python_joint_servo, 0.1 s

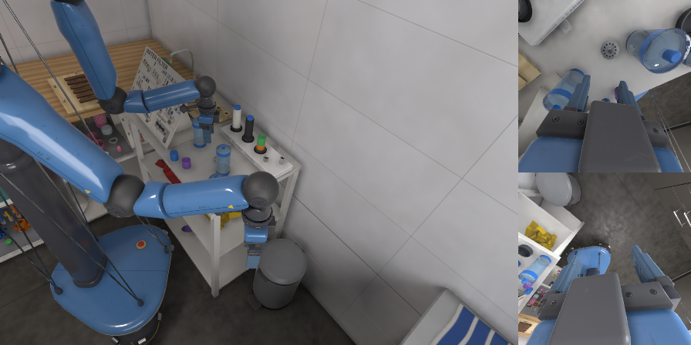R joints 9 30 84 0 -115 -9, 592 -300 240, 0 0 -100, 0 -100 0, 94. L joints 8 0 106 0 -104 -14, 439 264 127, 4 0 -100, -11 -99 -1, 51. Torso joints 815. Base. Camera 523 -698 931, 10 69 -72, 99 -4 11
right.servo_j([0.163, 0.528, 1.474, 0.000, -2.003, -0.163])
right.gripper.move(0.094)
left.servo_j([0.135, 0.005, 1.853, 0.001, -1.820, -0.241])
left.gripper.move(0.051)
torso.move(0.815)
base.move(0.000, 0.000, 0.000)

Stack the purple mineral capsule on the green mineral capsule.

right.servo_j([0.163, 0.527, 1.475, 0.000, -2.003, -0.163])
left.servo_j([0.062, -0.118, 1.917, 0.003, -1.791, -0.194])
